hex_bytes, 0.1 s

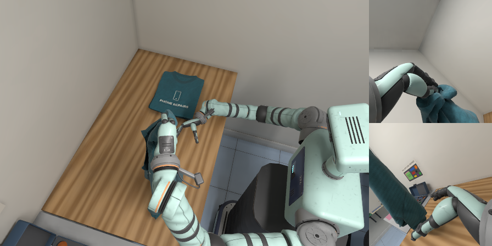R 56 988 567, -11 23 -97, -99 3 12, 81, tips 13 -10 103, 18 89 104, 3 90 105. L -18 548 368, -10 54 84, 4 84 -54, 0, tips 13 -32 105, 18 -42 105, 4 -42 106. Base. Camera 2061, 4 83 55, 100 -5 0

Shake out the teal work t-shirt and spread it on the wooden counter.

7E27D682678C7F681D0008008008008008008008008008007F17F38168037827A0FFF800800800800800800800800800800800800
